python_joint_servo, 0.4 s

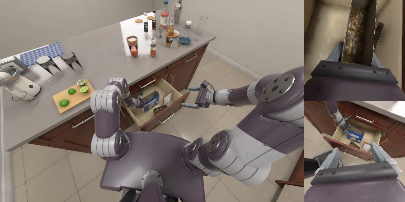R joints 26 -3 18 133 68 53 22, 361 -151 1023, 38 64 -67, 92 -30 25, 94. L joints 8 54 53 68 122 39 7, 494 133 662, 48 -47 -75, -70 -72 0, 64. Torso joints 658. Camera 10 9 1518, 51 7 -86, 13 -99 0
right.servo_j([0.453, -0.054, 0.310, 2.328, 1.189, 0.923, 0.381])
right.gripper.move(0.094)
left.servo_j([0.145, 0.937, 0.928, 1.182, 2.130, 0.674, 0.126])
left.gripper.move(0.064)
torso.move(0.658)

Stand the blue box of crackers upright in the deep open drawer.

right.servo_j([0.454, -0.053, 0.311, 2.328, 1.189, 0.924, 0.380])
left.servo_j([0.140, 1.179, 0.882, 0.995, 2.136, 0.679, 0.113])
left.gripper.move(0.052)
